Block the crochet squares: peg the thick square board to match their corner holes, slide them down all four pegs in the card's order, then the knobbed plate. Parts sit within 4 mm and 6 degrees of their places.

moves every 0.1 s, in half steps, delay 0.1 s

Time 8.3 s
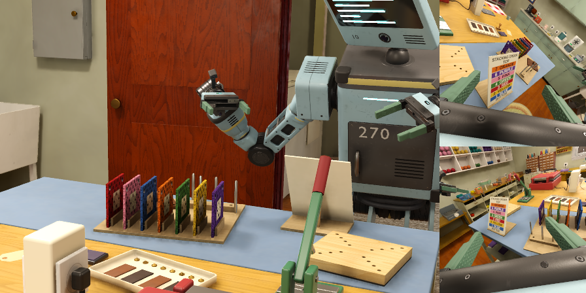C512 R506576731531516406405499469110e538621807 L607571653408536484471467590110e725585644

hold
B500499500
B500497499
B501494497
B501490496
B501487495
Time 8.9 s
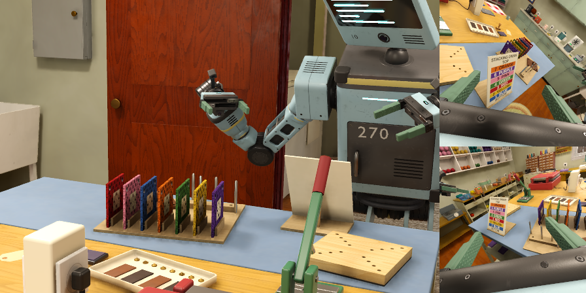C512 R505576732530516406405498469110e536621809 L605571653408536484472467590110e722585644

B501484494
B502481493
B502478492
B502476490
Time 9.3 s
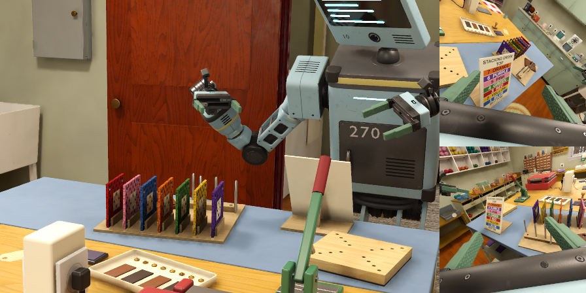C512 R497576737528516405404498471110e530621813 L596571656408536486473467591110e712585644

B502473489
B502471489
B502469488
B502467487
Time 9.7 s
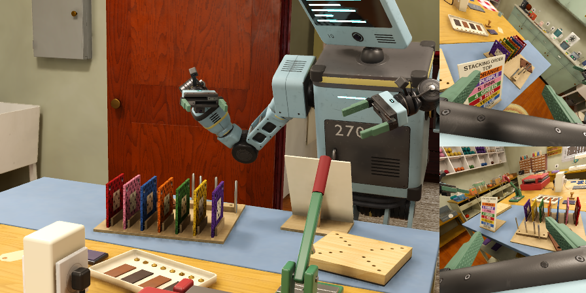C512 R485576744525516405403498474110e520621820 L582571661407536489476467591110e697585645

B503465486
B503464486
B503462485
B503461485
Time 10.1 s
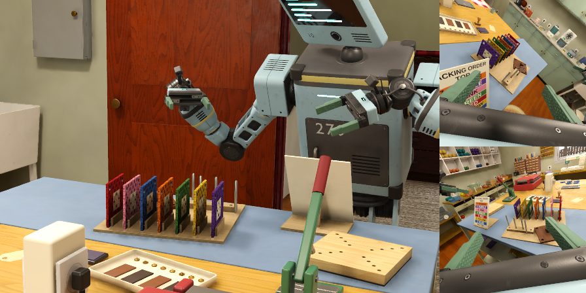C512 R471576755521516404402498478110e508621829 L563571667407536493480467592110e677585647

B503461485
B503461484
B503460484
B503460484
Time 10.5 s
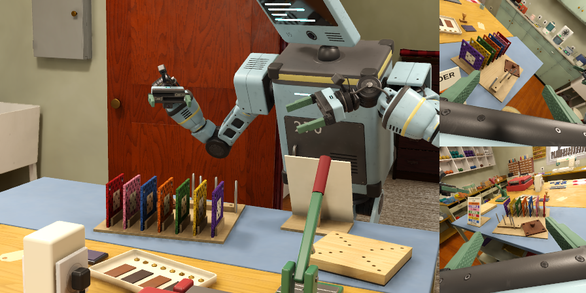C512 R455576768517516403402498483110e495621840 L543571676407536497485467593110e656585650

B503460485
B502461485
B502462485
B503463485
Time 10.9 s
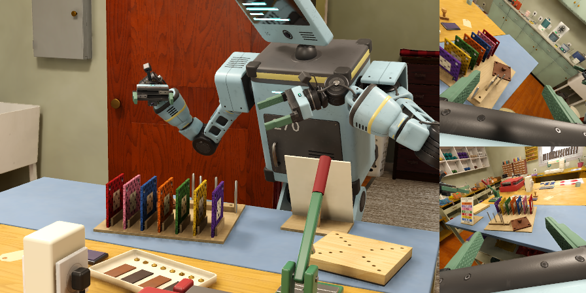C512 R439576781512516402401499487110e483621852 L523571685407536502489467594110e635585655

B503464486
B503466487
B502468487
B502470488
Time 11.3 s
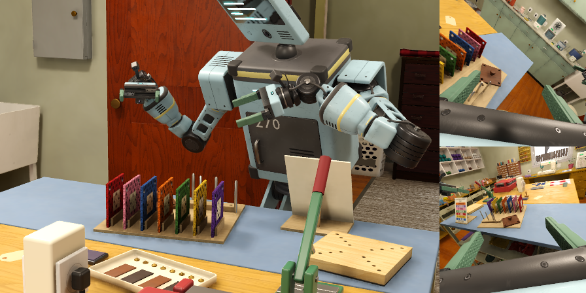C512 R425576794508516402400499491110e473621862 L506571694407536505493467594110e617585659

B502472489
B502474490
B502476491
B502479492
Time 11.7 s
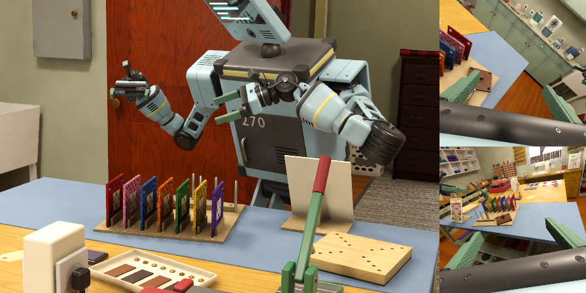C512 R416576804505516401400499495110e466621871 L493571702407536508496467594110e603585663

B502483493
B501486494
B501489496
B501491497
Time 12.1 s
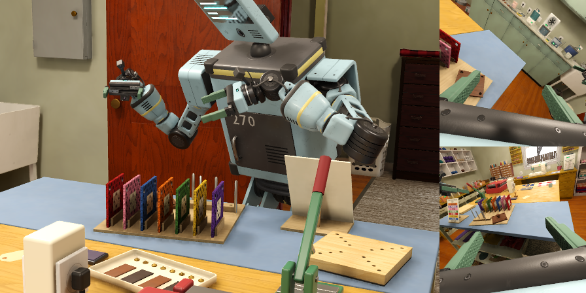C512 R410576810503516401400499497110e461621875 L485571707407536510498467594110e595585665

B500494498
hold
hold
hold
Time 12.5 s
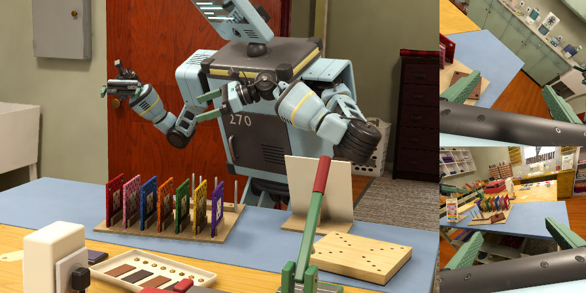C512 R408576812503516401400499497110e460621876 L482571708407536511498467594110e593585666

hold
hold
hold
hold
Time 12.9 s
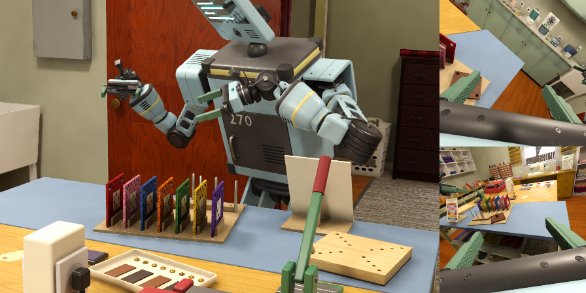C512 R408576812503516401400499497110e461621876 L483571708407536511498467594110e593585666

hold
L507510486500494506460
L516524470503488512460
L529536454506482519460
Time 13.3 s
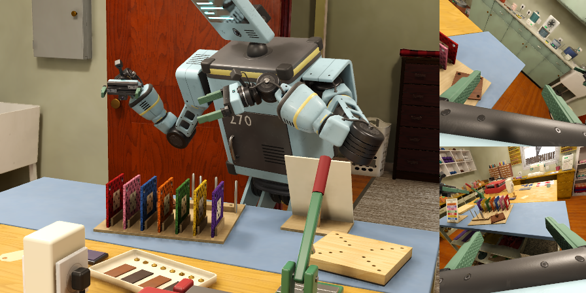C512 R408576812503516401400499497110e460621876 L484574705405532507495466594094e598588668

L538542444509480527460
L544544443512482530460
L547540446514486529500
L552534453518492529500
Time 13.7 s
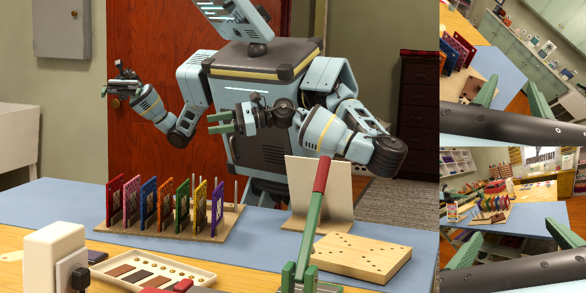C512 R408576812503516401400499497110e461621876 L493582693401512496492457590040e619598678

L556528458521498530500
L562520466520506529500
L564514476518516523500
L561508486510526513500
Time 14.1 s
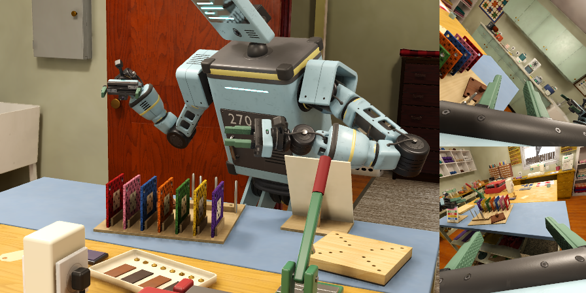C512 R408576812503516401400498497110e461621876 L506587686400493501505443582040e638595690

L555502493500532504500e535398490
L542500498493534494500e520410485
L531504503487532484500
L520506503485526478500
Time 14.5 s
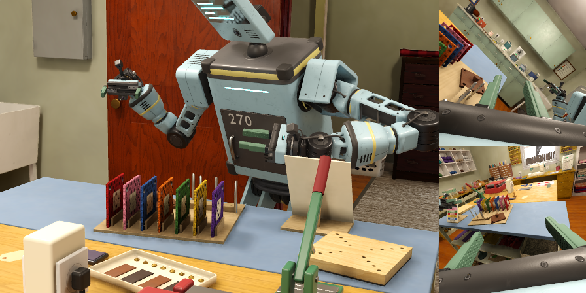C512 R408576812503516401400499497110e460622876 L515587685403497525522446581040e643576687

L515508500483522474500
L511512500481520473500
L508514499480516471500
L505514496479510470500
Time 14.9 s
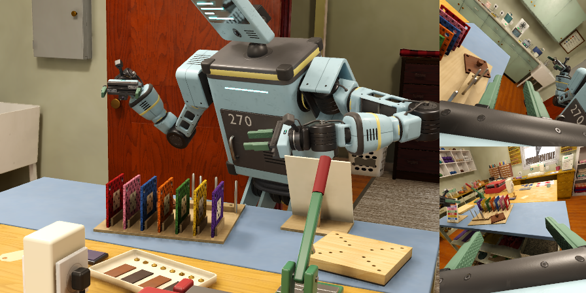C512 R408576812503516401400498497110e460622876 L518589685409519537525453585040e642572685

L501514493478506468500
L498518490478500468500
L497520486478494468500
L494518485480488471500
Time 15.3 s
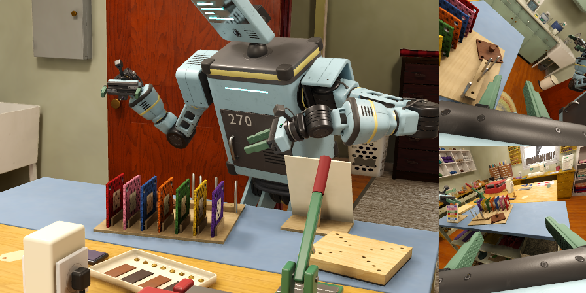C512 R408576812503516401400499497110e460622876 L518593683417545533515463591040e638571682

L493518483481482473500
L491520482482478473500
L489520478483474474500
L489518478485472478500
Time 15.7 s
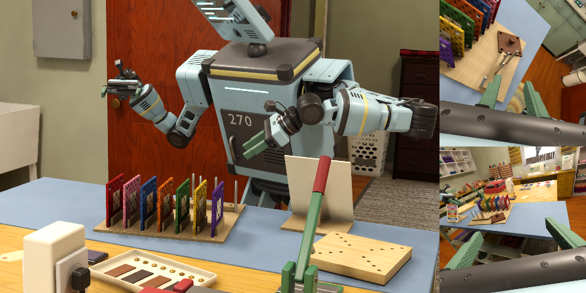C512 R408576812503516401400499497110e460622876 L516597679424564513495474596040e634571679

L489516478485470480500
L488518481488468481500
L488518481490468480500
L487516479491468482500
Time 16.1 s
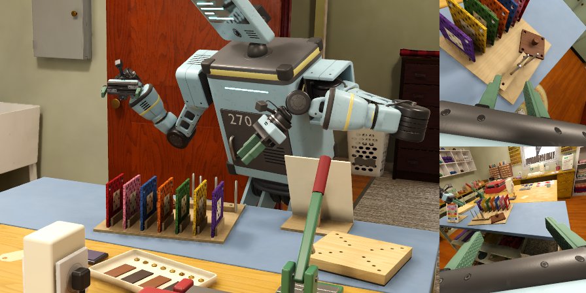C512 R408576812503516401400499497110e460622876 L513601675434574491470485594040e625573674

L487516479491466484500e446504474
L490518480491466484500
L491516482491468484500
L492514486494472485500
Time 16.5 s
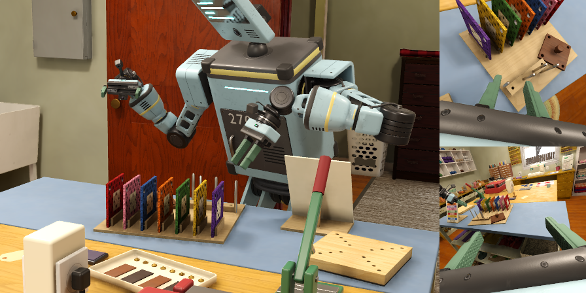C512 R408576812503516401400499497110e461621876 L511604671447580472447495585040e613574669

L494510490496478489500
hold
hold
hold
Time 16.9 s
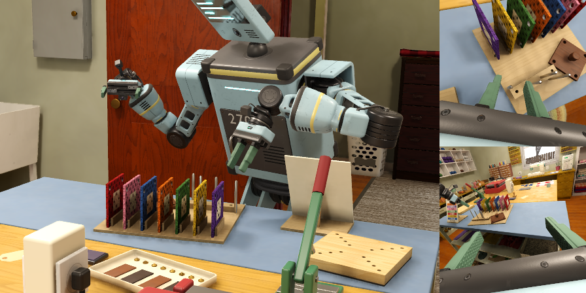C512 R408576812503516401400499497110e461621876 L510606670454582465439500579040e608575667

L500500500500500500500
L498502501500500500486
L496520500
L491542499
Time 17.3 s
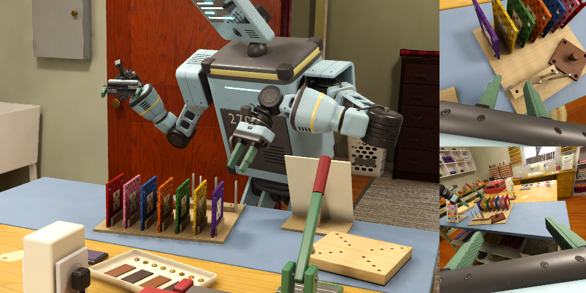C512 R408576812503516401400499497110e461621876 L510607670454582465439500579026e607576667

L493558499
L496564500
L500560500
L500550500e504516505
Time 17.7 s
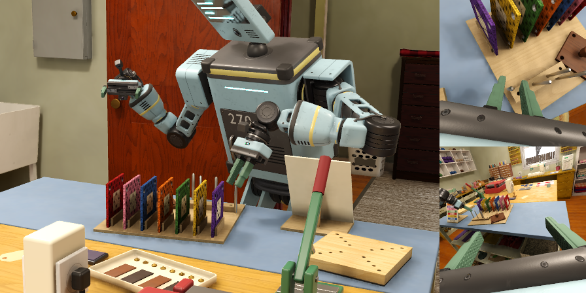C512 R408576812503516401400499497110e461621876 L508620669454582465439500579026e608582668

L500530500
L500510500
hold
L500500500500500500474
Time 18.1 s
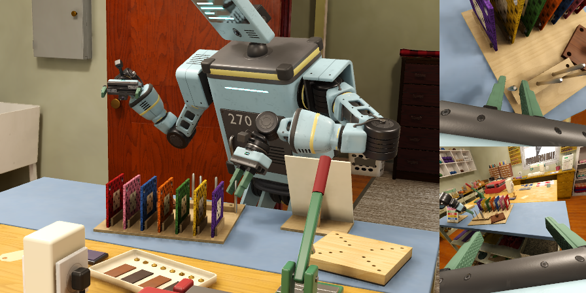C512 R408576812503516401400499497110e461621876 L508624669454582465439500579026e608583669

hold
hold
hold
hold
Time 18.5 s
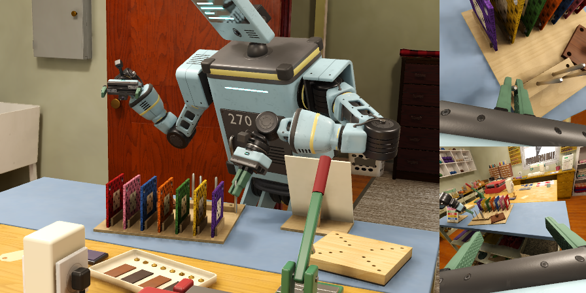C512 R408576812503516401400499497110e460621876 L508624669454582465439500579007e608583669

hold
L500476500
L499448498
L503426492499498498500
L511418480
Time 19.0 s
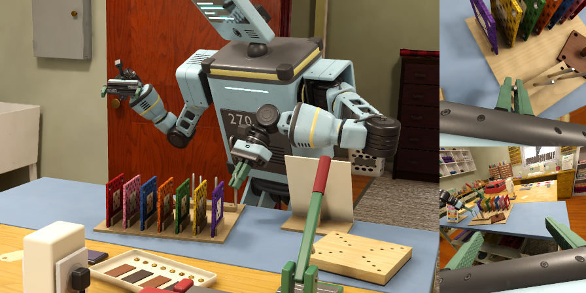C512 R408576812503516401400499497110e460621876 L509614669455582465438500579007e607579667

L526422453500496496500
L541434430501494493500e532456504
L548444416500492494500e542460509
L551448413500492496500
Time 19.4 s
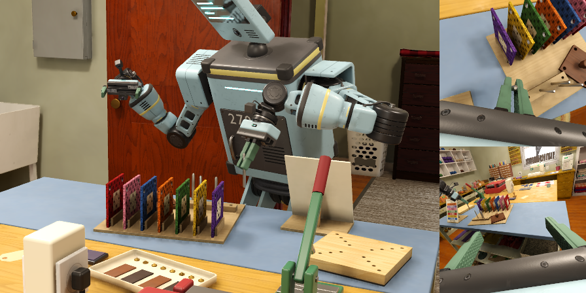C512 R408576812503516401400498497110e461621876 L516599655459583463435502576007e613570668

L554456414500494496500
L557462412499494496500
L561472411497494499500
L566482411498494501500
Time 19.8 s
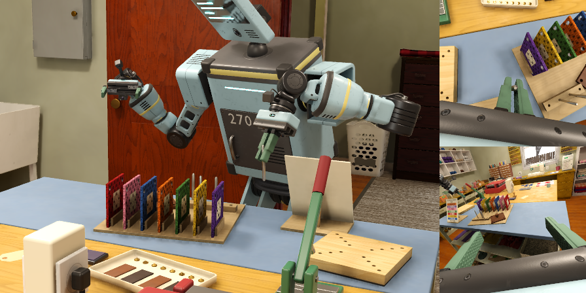C512 R408576812503516401400499497110e461621876 L528591636463584461432504573007e621567671

L568496412499496503500
L570506411499496503500
L571514415500496504500
L570522418
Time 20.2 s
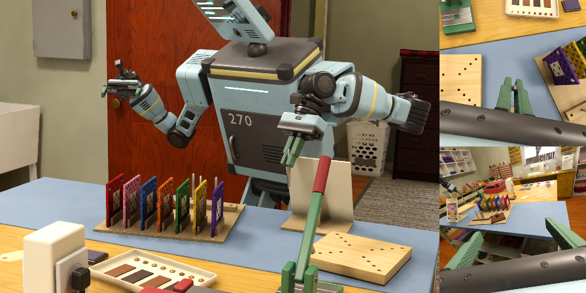C512 R408576812503516401400499497110e461621876 L543592617462583460430502571007e629567675

L571528420500498504500
L569532420500496504500e515498509
L569534420
L569536420499496503500
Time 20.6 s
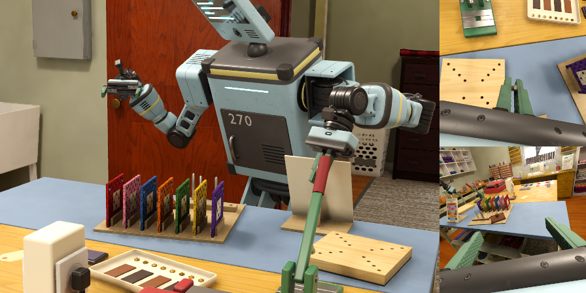C512 R408576812503516401400499497110e461621876 L558598600460582459429500570007e632567677

L569538420
L569538420500496500500
L566540422
L561544428500496500500
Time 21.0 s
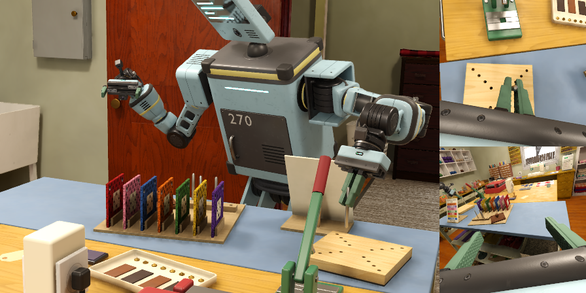C512 R408576812503516401400498497110e461621876 L572606583461582458427500568007e627570674

L545546445
L527544465
L513526484
hold
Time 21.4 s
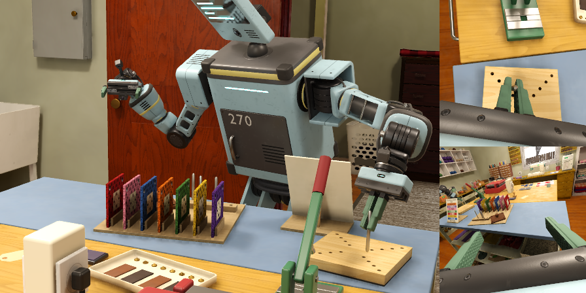C512 R408576812503516401400499497110e461621876 L579615574461582458426500567007e621573671

hold
hold
L500510500498500501500
L501518497
L502520499498500501500
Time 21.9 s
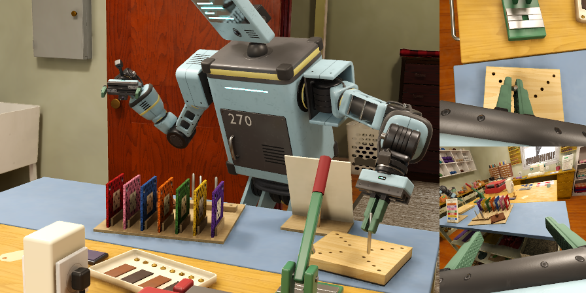C512 R408576812503516401400499497110e460621876 L580616574461582457426500567007e621574672

L500518500
L502518499
L500514500
L500510500
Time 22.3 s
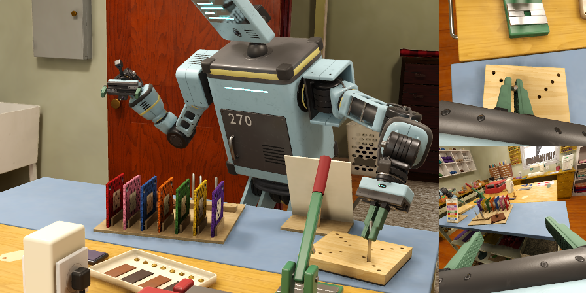C512 R408576812503516401400499497110e460621876 L580620574461581456426500567007e621575672

hold
hold
L500518500
L500528500
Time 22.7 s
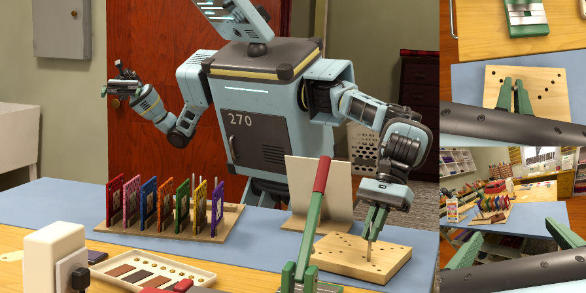C512 R408576812503516401400499497110e461621876 L580620574460581456426500567007e622575672

L500536500502500499500
L498540501
L497542499
L497540499
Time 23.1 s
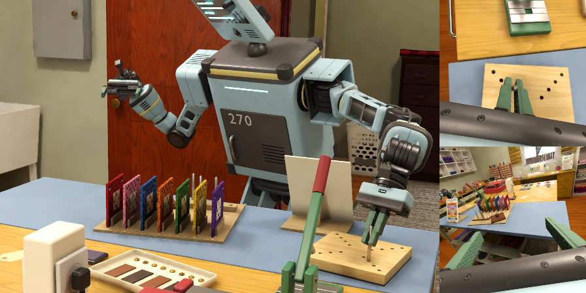C512 R408576813503516401400499497110e461621876 L580623574460580455426500567007e621577672

L497532499
hold
hold
L498516501
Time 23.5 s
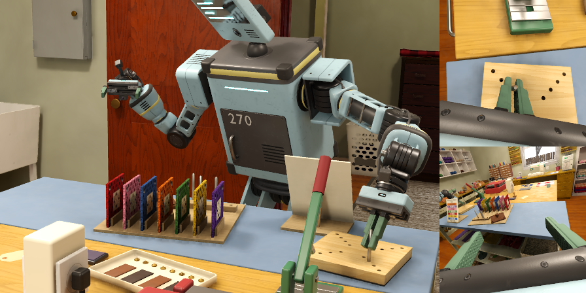C512 R408576813503516401400499497110e461621876 L580624574460580455426500567007e621577672

L498506501504502499525
L498504501
hold
hold
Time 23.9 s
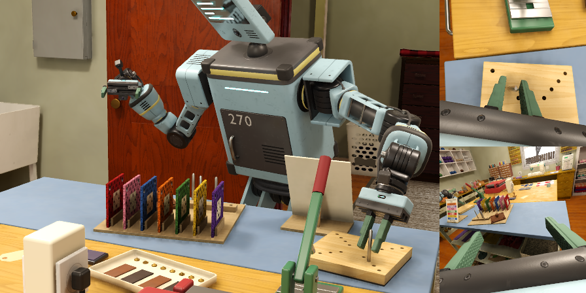C512 R408576812503516401400499497110e460621876 L580625573460581457426500567032e621577672

hold
hold
L502476499
L501450504
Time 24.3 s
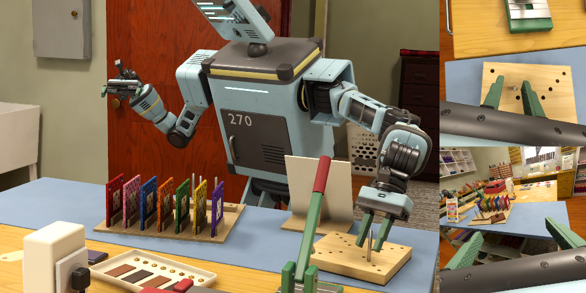C512 R408576812503516401400498497110e460621876 L580624574460581457426500568032e621576672

L496422510
L487412522502500499504
L463426543504502499500
L442452564505504496500
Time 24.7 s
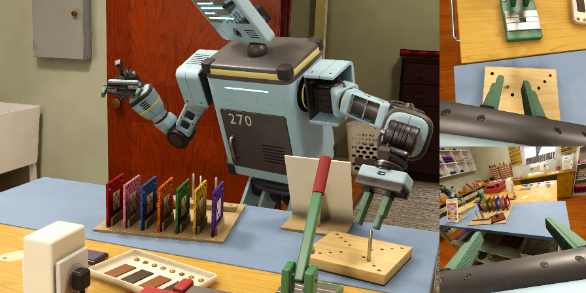C512 R408576812503516401400498497110e460621876 L578608577460581457426499568036e626571674

L427466577507504495500
L426468579507504497500e516482509
L426470579506506500500
L428470579506506500500
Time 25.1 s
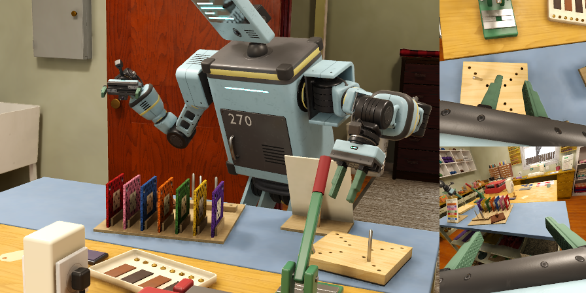C512 R408576812503516401400499497110e460622876 L563600594461584462428499570036e630567676

L428472579506506500500
L427474581506506500500
L425476582507504501500
L425480582507504501500
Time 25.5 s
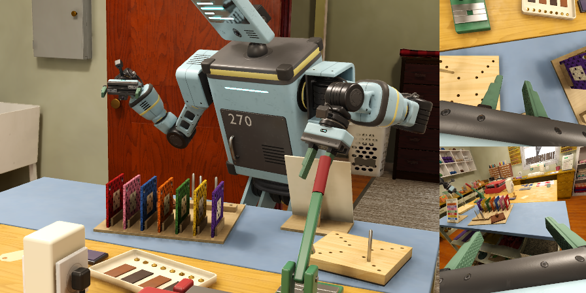C512 R408576812503516401400498497110e460621876 L548594611460586467431496573036e628567675

L425484582505506502500
L426486584505506502500
L426492584503506503500e472496485
L426498584501506504500
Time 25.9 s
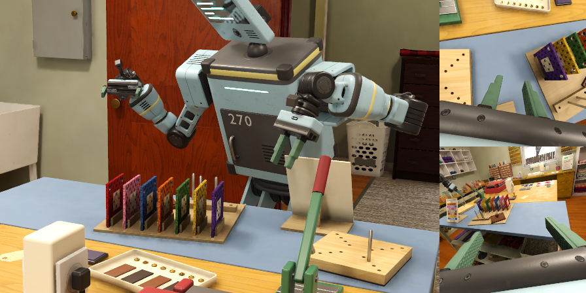C512 R408576812503516401400498497110e460621876 L532591629458586472434492575036e622567672

L429504585501506504500
L431510586500506504500
L433518585497508503500
L433526585495508504500
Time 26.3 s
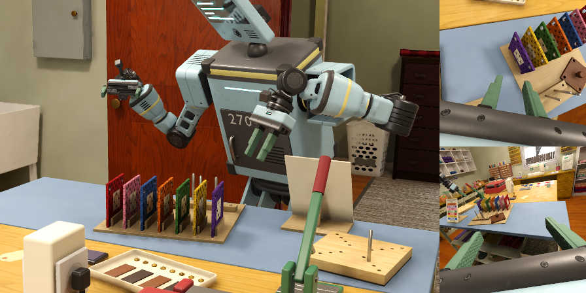C512 R408576812503516401400499497110e460621876 L517592648454585473437491577036e614568668

L435534584493508503500e448514484
L440540582491510504500
L444544581488510503500
L450550578487510501500
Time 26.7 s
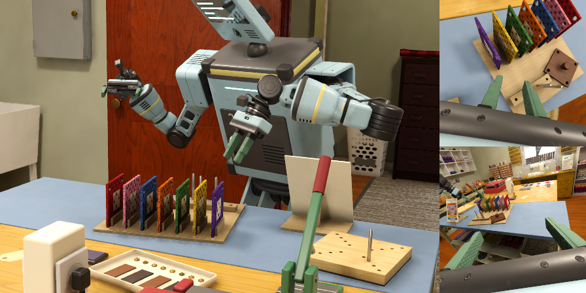C512 R408576812503516401400498497110e460621876 L503600666451582472443494582036e602573665

L459542564490508502500
L469532547492506501500
L484518524
hold
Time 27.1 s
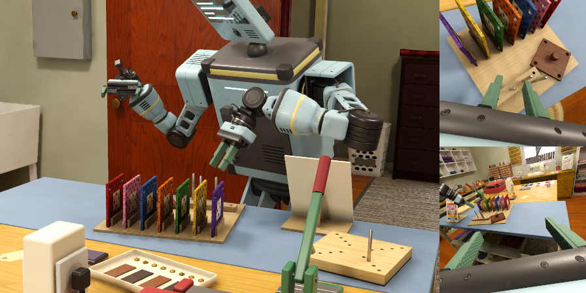C512 R408576812503516401400499497110e460621876 L495608679449580468447500585036e592578664

hold
hold
L500500500
L497510499500500500490
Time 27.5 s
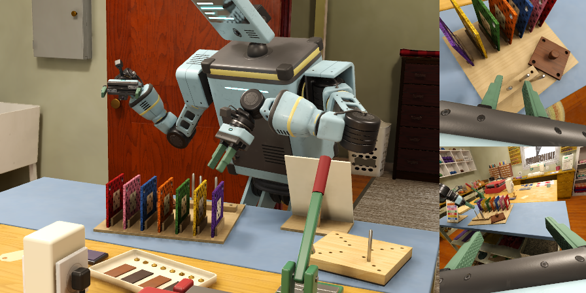C512 R408576812503516401400499497110e460621876 L495608678449580468447500585036e593578665

L495528498
L495544498e501516504
L497552499
L499552498
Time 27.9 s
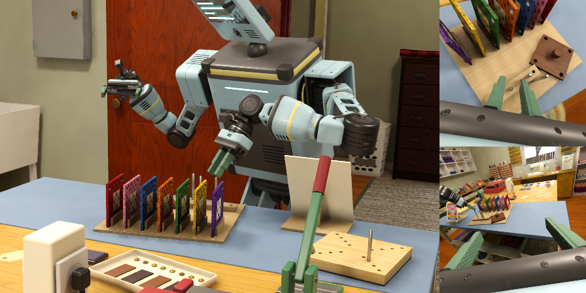C512 R408576812503516401400498497110e461621876 L494615678449580468447500585026e593581665

L500548500
L500534500
hold
hold
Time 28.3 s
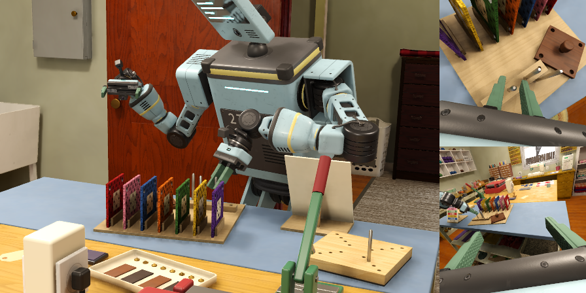C512 R408576812503516401400499497110e461621876 L494624678449580468447500585026e594585666

hold
L500500500500500500474
hold
hold
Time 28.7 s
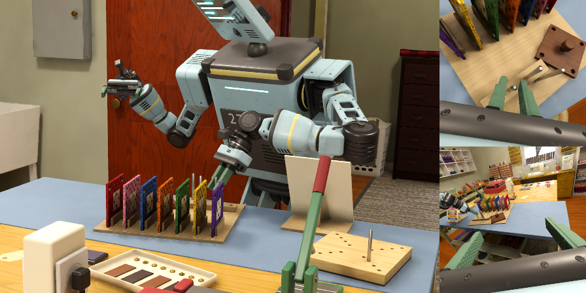C512 R408576812503516401400499497110e461621876 L494624678449580468447500585008e594585666

hold
hold
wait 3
L500476500
L501450497
